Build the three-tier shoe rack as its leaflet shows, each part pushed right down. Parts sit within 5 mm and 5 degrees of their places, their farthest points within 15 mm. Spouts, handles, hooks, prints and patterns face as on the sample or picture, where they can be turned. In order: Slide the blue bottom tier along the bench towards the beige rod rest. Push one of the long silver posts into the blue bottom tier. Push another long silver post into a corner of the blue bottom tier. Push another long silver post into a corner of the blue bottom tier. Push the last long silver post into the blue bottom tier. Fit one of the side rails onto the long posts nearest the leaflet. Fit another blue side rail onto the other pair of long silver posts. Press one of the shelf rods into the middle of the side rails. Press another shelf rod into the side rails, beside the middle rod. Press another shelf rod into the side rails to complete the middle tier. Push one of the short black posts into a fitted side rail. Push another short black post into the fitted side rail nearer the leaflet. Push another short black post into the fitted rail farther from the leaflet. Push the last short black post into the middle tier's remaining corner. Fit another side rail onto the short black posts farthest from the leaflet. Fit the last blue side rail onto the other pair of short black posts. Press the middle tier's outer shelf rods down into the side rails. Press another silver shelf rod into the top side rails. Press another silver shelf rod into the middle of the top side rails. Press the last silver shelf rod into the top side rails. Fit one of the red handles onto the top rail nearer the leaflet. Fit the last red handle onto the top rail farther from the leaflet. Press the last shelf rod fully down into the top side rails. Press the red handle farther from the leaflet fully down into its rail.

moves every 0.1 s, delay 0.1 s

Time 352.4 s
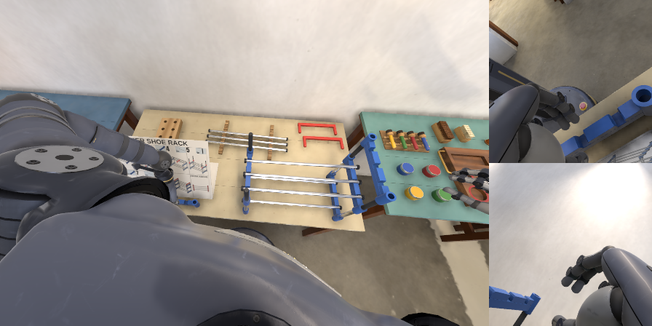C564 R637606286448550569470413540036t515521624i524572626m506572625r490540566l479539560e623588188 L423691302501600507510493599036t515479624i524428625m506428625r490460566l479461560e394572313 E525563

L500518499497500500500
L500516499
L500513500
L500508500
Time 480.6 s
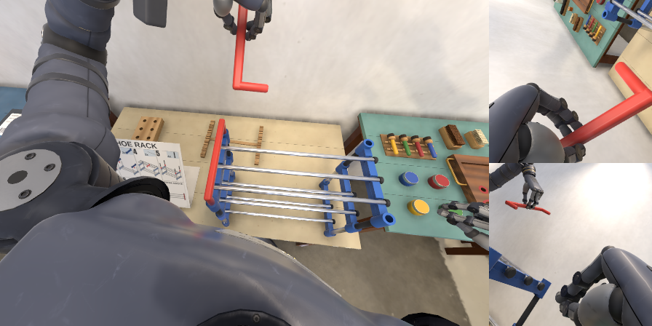C564 R616600268449550570470414541000t513541624i524547625m506551624r490541561l479540555e604592164 L504544340500581558401494509012t515468624i524441625m506440625r490457556l478458551e422551337 E525563

L535501475514523504500
L535502476514523503500
L534502477515522503500
L533501477516522504500
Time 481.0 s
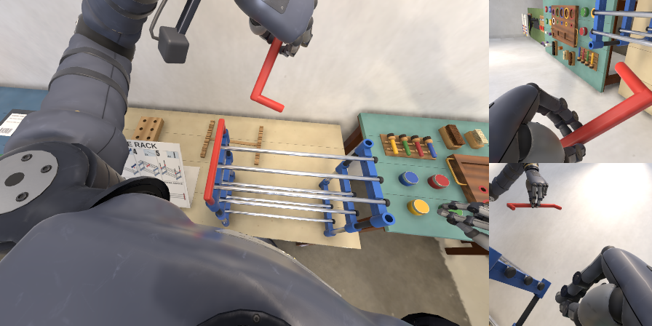C564 R616600268449550570470414541000t513541624i524547625m506551624r490541561l479540555e604592164 L520544330518567572410482539012t515468624i524441625m506440625r490457556l478458551e435550342 E525563

L533501477516522504500
L534502477516522503500
L533502478517522503500
L532502478518522503500
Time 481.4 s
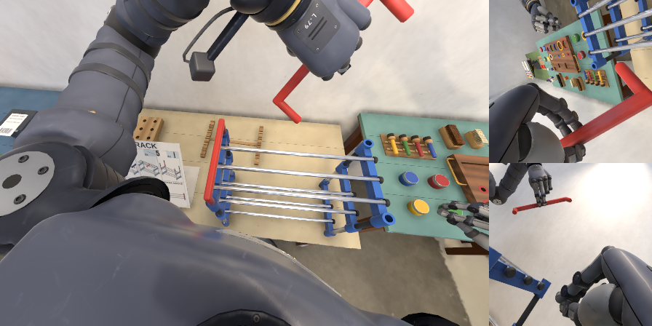C564 R616600268449550570470414541000t513541624i524547625m506551624r490541561l479540555e604592164 L537544319542548577431462562012t515468624i524441625m506440625r490457556l478458551e452548344 E525563

L532502479518521502500
L532502479517521502500
L532501480518521502500
L530502481518521502500
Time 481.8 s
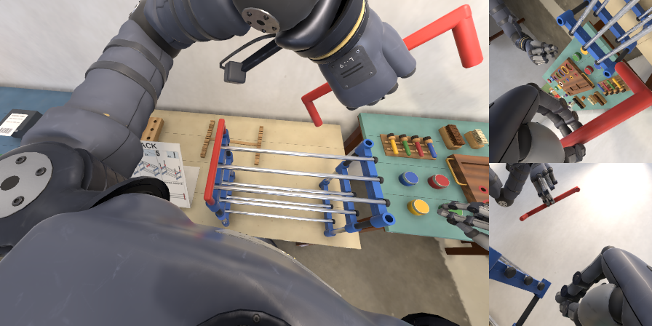C564 R616600268449550570470414541000t513541624i524547625m506551624r490541561l479540555e604592164 L551545310562531572451445567012t515468624i524441625m506440625r490457556l478458551e461547343 E525563

L527504483518520502500
L523505486519520502500
L521508488519520502500
L522513487519520502500
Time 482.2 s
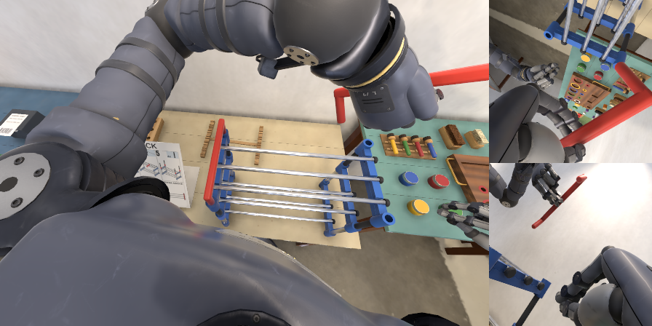C564 R616600268449550570470414541000t513541624i524547625m506551624r490541561l479540555e604592164 L564546302583513554475423558012t515468624i524441625m506440625r490457556l478458551e470546342 E525563

L524520486519520501500
L525526486519520501500
L523531488520520501500
L519534490520520501500
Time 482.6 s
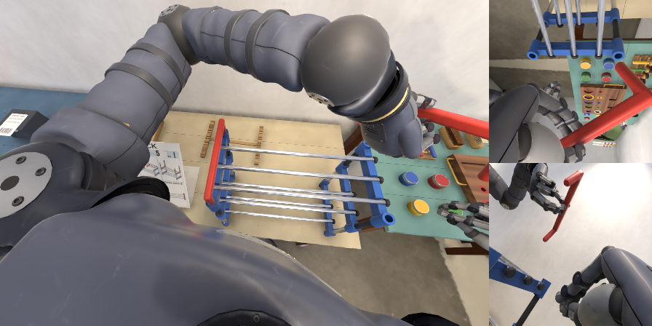C564 R616600268449550570470414541000t513541624i524547625m506551624r490541561l479540555e604592164 L574555296595503532489410541012t515468624i524441625m506440625r490457556l478458551e474548341 E525563

Ri500502500 L515535493520520501500
L513535494520520501500
L512532495518518501500
L510526496516516501500
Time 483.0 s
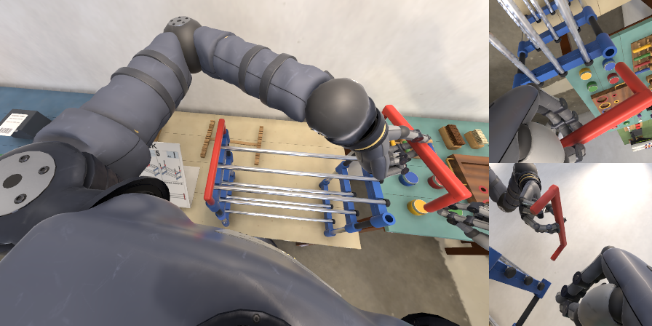C564 R616600268449550570470414541000t513541624i523547625m506551624r490541561l479540555e604592164 L582572291600499500499401511012t515468624i524441625m506440625r490457556l478458551e475553341 E525563

Ri501502500 L507523497512512501500e502505499
L504524497
L502520498501501500500
L500510500
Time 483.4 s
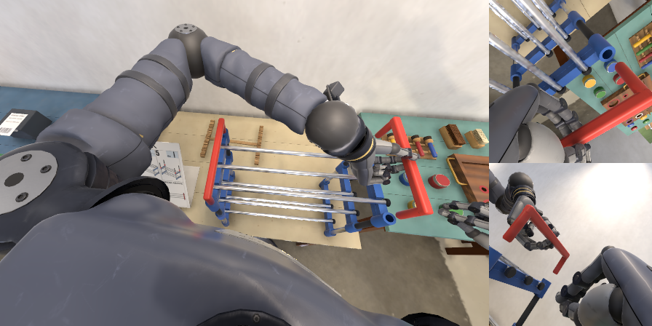C564 R616600268449550570470413541000t513541624i524547625m506551624r490541561l479540555e604592164 L584581289599500489500400500012t515468624i524441625m506440625r490457556l478458551e475557340 E525563

hold
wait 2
L500499500t503472489m499511495
hold
L500499500
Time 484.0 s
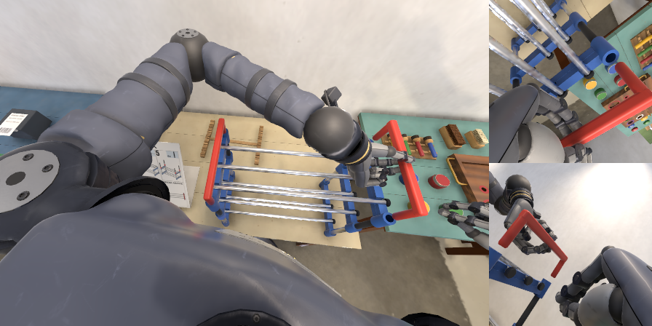C564 R616600268449550570470413541000t513541624i524547625m506551624r490541561l479540555e604592164 L584582290599500490500400500012t515468624i524441625m506440625r490457556l478458551e475557340 E525563

L500499500
L500499500
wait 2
L497504500499500501500
L495507500497500502500
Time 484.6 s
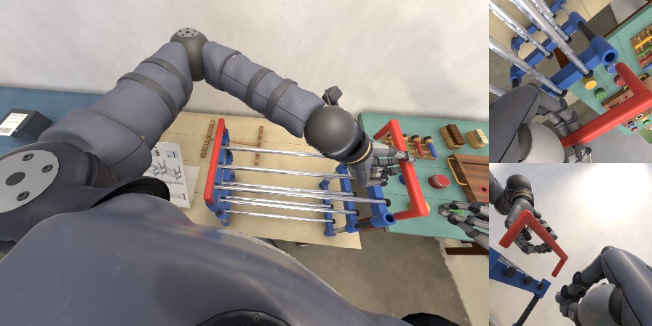C564 R616600268449550570470413541000t513541624i524547625m506551624r490541561l479540555e604592164 L584582290599500490500400500012t515468624i524441625m506440625r490457556l478458551e475557340 E525563

L496505500
hold
hold
hold
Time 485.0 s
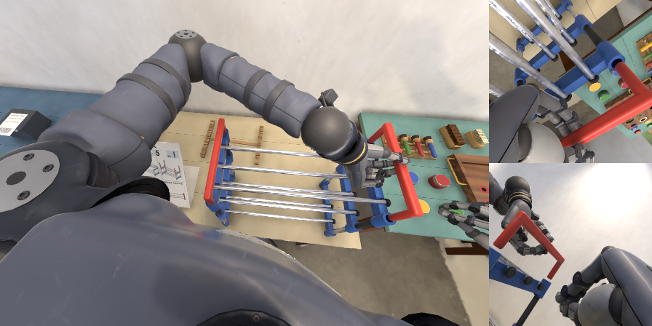C564 R616600268449550570470414541000t513541624i524547625m506551624r490541561l479540555e604592164 L583584290599501490502400503012t515468624i524441625m506440625r490457556l478458551e474558340 E525563

L500501500500500502500
L500502500
L500502499500500502500
hold
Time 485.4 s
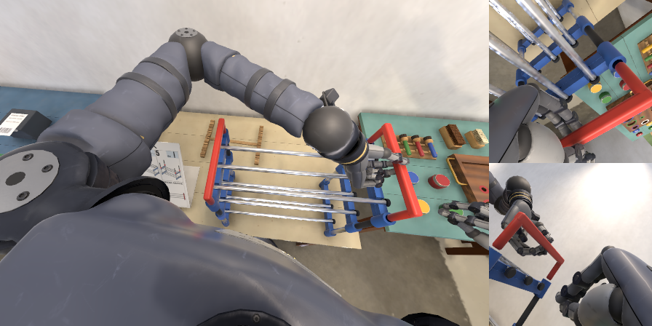C564 R616600268449550570470413541000t513541624i524547625m506551624r490541561l479540555e604592164 L583584289599504490504400503012t515468624i524441625m506440625r490457556l478458551e475557340 E525563

L500502500
L500503501
L500504501
L499505500
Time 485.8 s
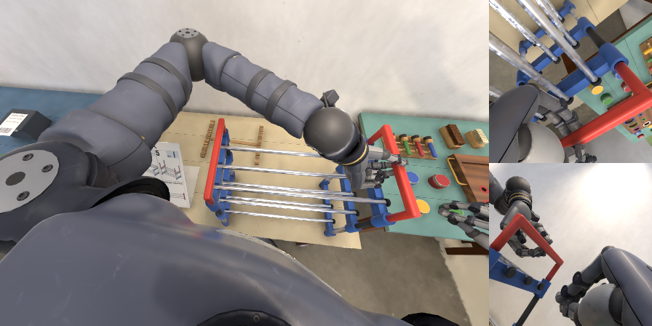C564 R616600268449550570470413541000t513541624i524547625m506551624r490541561l479540555e604592164 L583586290599504490504400503012t515468624i524441625m506440625r490457556l478458551e475557340 E525563

hold
L499502500
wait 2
L501504500500500500500t506460480i496521491m499517491l500500501
L502507501500500499500t507455474i495524489m499520489
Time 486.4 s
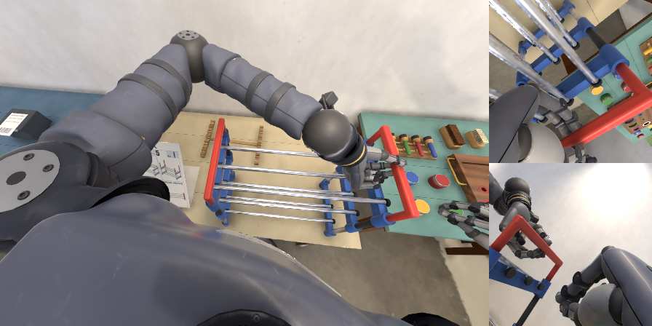C564 R616600268449550570470413541000t513541624i524547625m506551624r490541561l479540555e604592164 L583586290599503490504400503012t515468624i524442625m505441625r490457556l478458551e475558340 E525563

L502510501t507454473
L502509502500499499500t506453472l501500500
L501513502
L500517502499500502500i495521490m497516491
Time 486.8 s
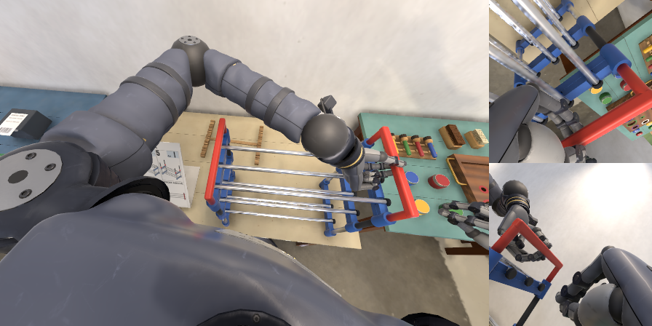C564 R616600268449550570470414540000t513541624i524547625m506551624r490541561l479540555e604592164 L584588290599501490501400503012t516470625i524444625m508444624r490457556l478458551e475561340 E525563

L500517502499500503500
L498519502499499504500i496520489m497517490
L498518501
Lm498513491
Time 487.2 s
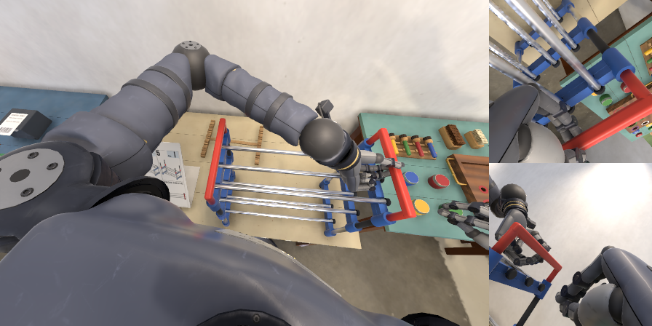C564 R616600268450550570470414540000t513541624i524547625m506551624r490541561l479540555e605592164 L585591290600501490501400503012t513476625i521450623m506449622r490457556l478458551e475563340 E525563

hold
Lm499511492
L499513501i498514492
L499507501
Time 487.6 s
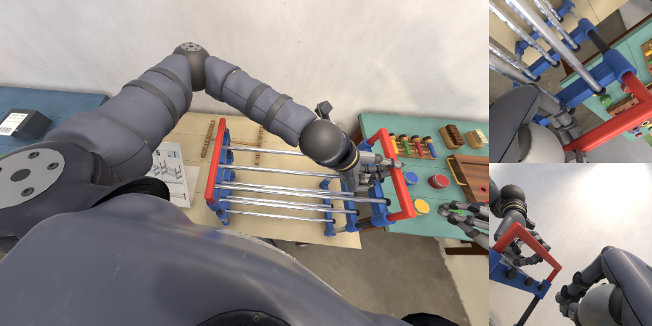C564 R616600268450550570470413540000t513541624i524547625m506551624r490541561l479540555e605592164 L585591290600501490501400504012t513477625i521451622m506450621r490457556l478458551e475563340 E525563

Ri501503500 L501500500500500502500
L503498500
L504497501t508447472i496517491m500513491
L503498501501500500500t508449473i496519490m499515491
